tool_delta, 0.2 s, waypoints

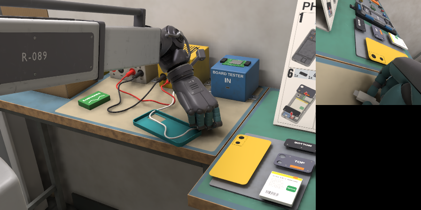R 78 508 828, 8 100 0, 50 -4 -86, 0, tips 18 36 104, 19 59 104, 7 33 79, -8 30 72, -16 30 63. Base. Camera 505, -4 46 89, 100 8 0

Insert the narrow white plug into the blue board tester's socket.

R494498494498497497501t500501499i501496498m500499497r500499496l500500498 B500500500
